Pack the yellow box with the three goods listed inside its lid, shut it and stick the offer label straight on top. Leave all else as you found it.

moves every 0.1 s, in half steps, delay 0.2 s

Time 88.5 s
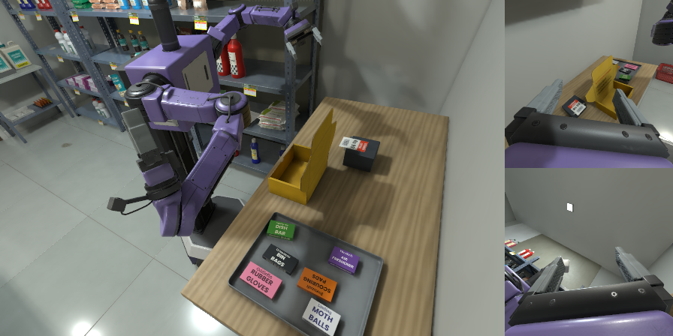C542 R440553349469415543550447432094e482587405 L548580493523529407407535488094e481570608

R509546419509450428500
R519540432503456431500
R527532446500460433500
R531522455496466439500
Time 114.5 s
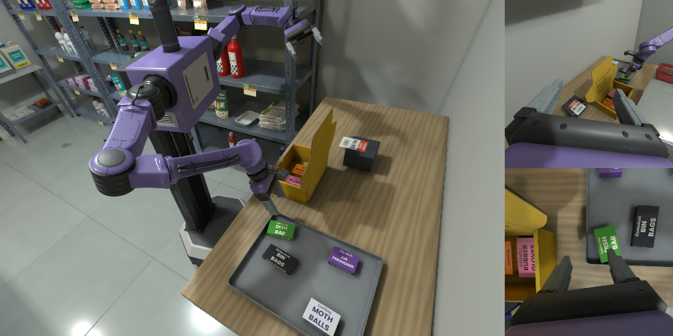C542 R509663377537592487465500406066e414589354 L548580493523529407407535488094e481570608

hold
R500502496499500498500
hold
hold
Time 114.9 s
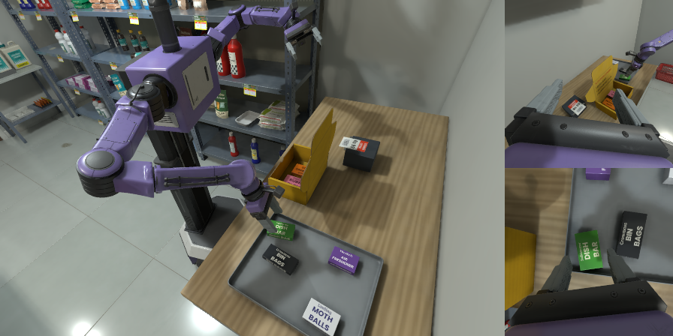C542 R507668367540591488471500404066e408589354 L548580493523529407407535488094e481570608

hold
hold
R506516499
R514532497502502499500
R520544495
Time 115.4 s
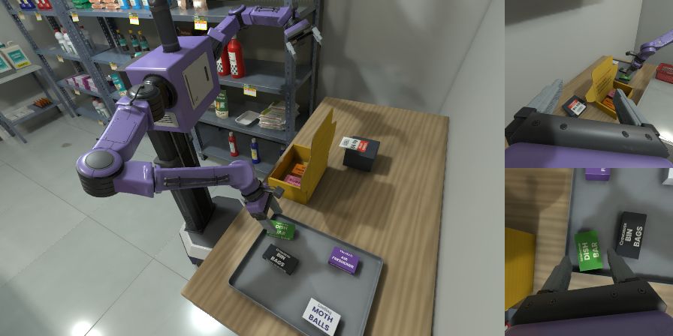C542 R507668367541590487471500404066e408589354 L548580493523529407407535488094e481570608

R521544492
R519542493
R517536494
R510524497
